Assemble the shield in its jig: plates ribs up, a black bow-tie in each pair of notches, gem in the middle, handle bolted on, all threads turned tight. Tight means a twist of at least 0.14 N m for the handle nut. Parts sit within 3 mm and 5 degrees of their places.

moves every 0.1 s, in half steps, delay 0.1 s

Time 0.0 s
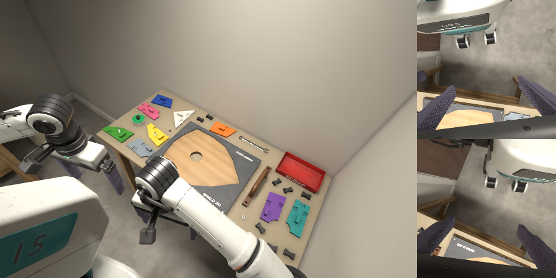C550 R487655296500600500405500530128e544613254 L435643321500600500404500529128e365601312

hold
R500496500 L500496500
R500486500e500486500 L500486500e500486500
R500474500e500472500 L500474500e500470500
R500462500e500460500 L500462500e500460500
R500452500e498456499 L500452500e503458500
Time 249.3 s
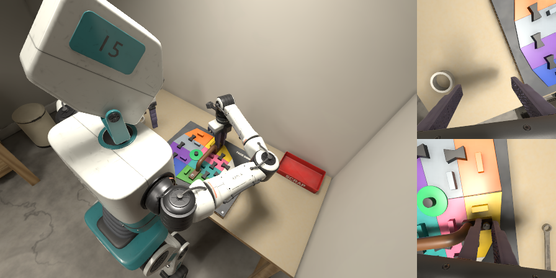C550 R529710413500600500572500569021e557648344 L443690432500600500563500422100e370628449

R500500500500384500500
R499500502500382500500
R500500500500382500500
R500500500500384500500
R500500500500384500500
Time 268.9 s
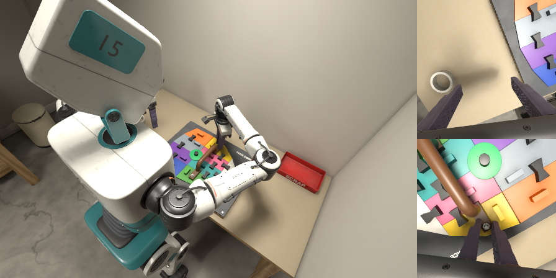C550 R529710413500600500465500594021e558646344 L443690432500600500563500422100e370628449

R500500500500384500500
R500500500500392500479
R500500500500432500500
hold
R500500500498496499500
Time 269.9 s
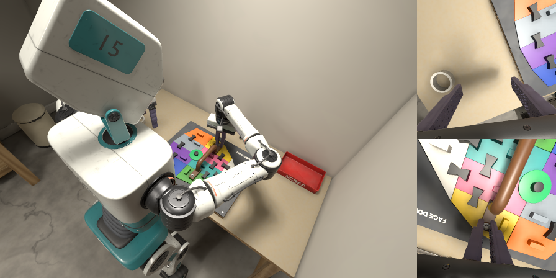C550 R529710414500600500409500542012e558644344 L443690432500600500563500422100e370628449

R500500500500610500500
R500500500500612500500
R500500500500614500500
R500500500500614500500
R500500500500614500500
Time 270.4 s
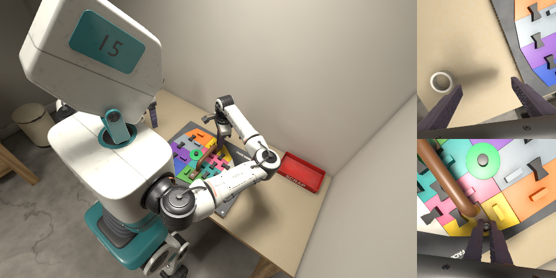C550 R529710413500600500488500599012e558646344 L443690432500600500563500422100e370628449

R500500500500614500500
R500500500500612500500
R500500500500612500500
R500500500500614500500
R500500500500614500500
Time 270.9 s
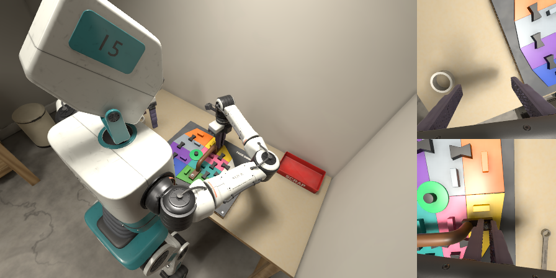C550 R529710413500600500581500559012e558648344 L443690432500600500563500422100e370628449

R500500500500614500500e496516502
R500500500500614500500
R500500500500614500500
R500500500500612500500
R500500500500612500500
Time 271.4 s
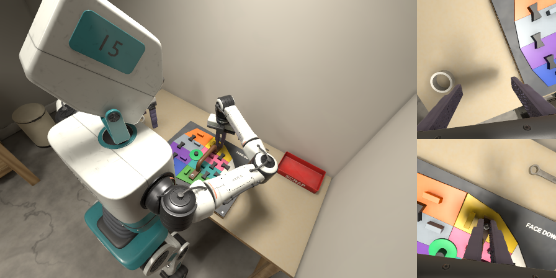C550 R529710413500600500591500458012e557651344 L443690432500600500563500422100e370628449

R500500500500614500500
R500500500500614500500
R500500500500614500500
R500500500500614500500
R500500500500614500500
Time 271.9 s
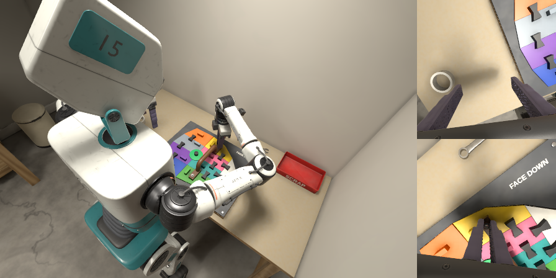C550 R529711413500600500507500400012e556654344 L443690432500600500563500422100e370628449

R500500500500612500500
R500500500500606500500
R500500500500568500500
hold
hold
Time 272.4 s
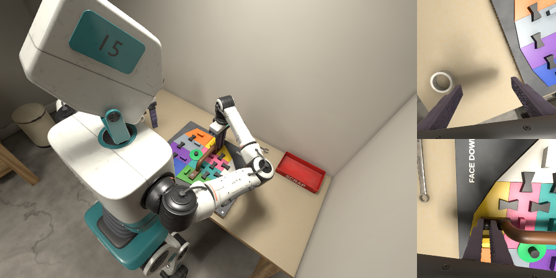C550 R529711413500600500432500427013e555657344 L443690432500600500563500422100e370628449

hold
R500500500500502500510
R500500500500502500508
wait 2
R500488500
R500468500
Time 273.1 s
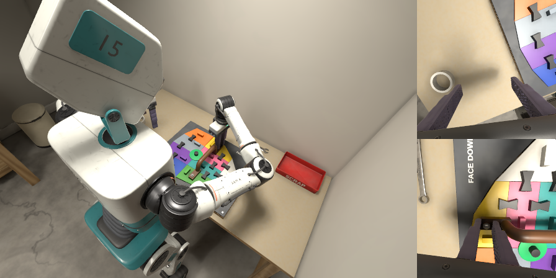C550 R529711413500600500431500427022e555657344 L443690432500600500563500422100e370628449

R500434497e507458508
R500400493e516414505
R504382475500500500540e526386485
R506384449500500500540e530378460 Le498494499
R507400420499500502540e532386434
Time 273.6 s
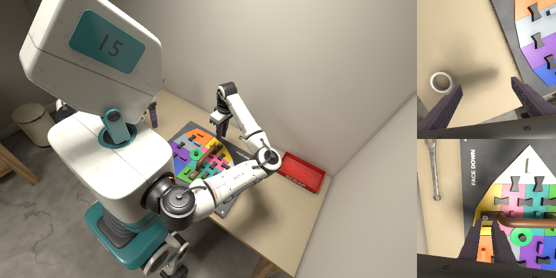C550 R530690411500600501431501427021e559641344 L443690432500600500563500422100e370627449

R508422399497500500540e531396406
R507442403497500500540e521414408
R504464428499500502540e510444430
R503482460499500502540e504470458
R502494484497500500540
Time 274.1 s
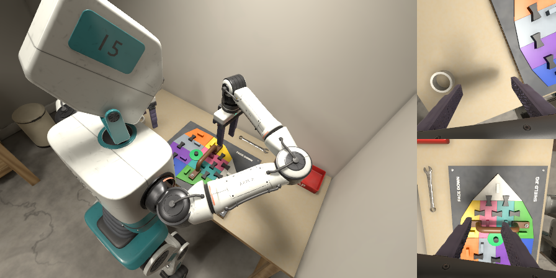C550 R531671389501600501431501427066e565616323 L443690432500600500563500422100e370627449

R501500496497500500540
hold
hold
hold
hold
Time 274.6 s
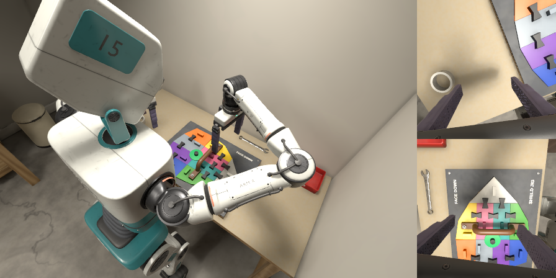C550 R532670387500600500431500428128e565615321 L443690432500600500563500422100e370627449

hold
hold
hold
hold
hold
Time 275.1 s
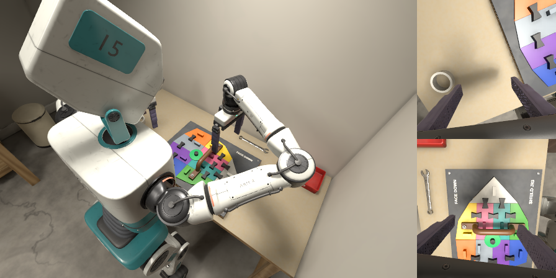C550 R532670387500600500431500428128e565615321 L443690432500600500563500422100e370627449

hold
hold
hold
hold
hold
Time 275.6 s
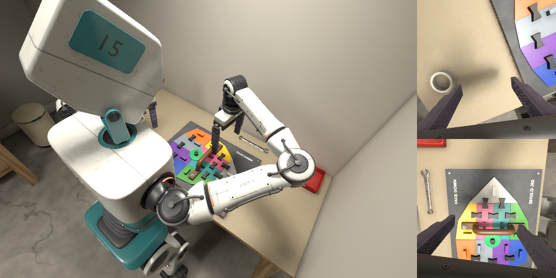C550 R532670387500600500431500428128e565615321 L443690432500600500563500422100e370627449

done
